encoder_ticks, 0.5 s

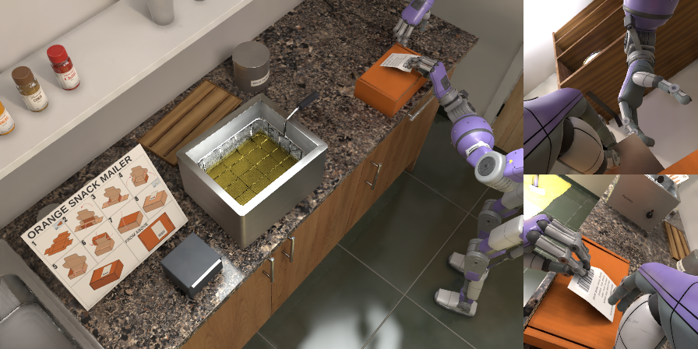R joints 85 38 -72 63 97 -74 -46, 556 -198 1069, -6 -13 -99, 38 91 -14, 73, tips 15 3 124, 21 91 126, 4 90 125, -13 92 121. L joints 37 3 -70 70 -103 -62 123, 515 -110 1038, 97 -21 -13, -13 3 -99, 0, tips 15 -43 123, 19 -53 125, 4 -53 125, -12 -49 121. Torso joints 536. Base. Camera 351 1197 2234, 27 -48 -83, -88 -48 -1
3019,2478,1231,2768,3151,1207,1526,73,15,3,124,21,91,126,4,90,125,-13,92,121,2473,2088,1252,2840,875,1341,3453,0,15,-43,123,19,-53,125,4,-53,125,-12,-49,121,536,0,0,2048

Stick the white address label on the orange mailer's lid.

2964,2413,1226,2719,3115,1271,1518,73,15,3,124,21,91,126,4,91,125,-13,92,121,2476,2070,1236,2775,850,1309,3504,0,16,-57,117,19,-39,119,4,-48,123,-12,-48,120,536,0,0,2048
